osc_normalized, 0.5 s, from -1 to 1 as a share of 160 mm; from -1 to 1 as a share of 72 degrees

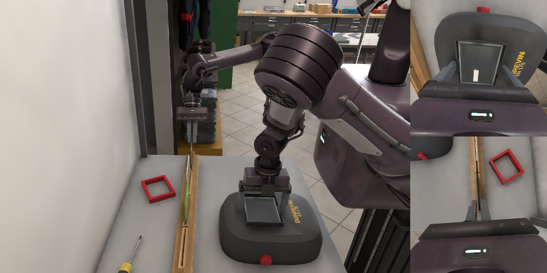R 491 -332 121, -1 53 -85, 100 1 0, 8. L 280 -4 98, 0 1 -100, -100 0 0, 104. Base. Camera 438 612 666, 0 -87 -49, -100 -1 1

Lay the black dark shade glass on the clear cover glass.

[0.004, -0.002, 0.067, 0.000, 0.000, 0.000, 1.00, 0.001, -0.001, 0.069, 0.000, 0.000, 0.000, -0.89, 0.000, 0.000, 0.000]
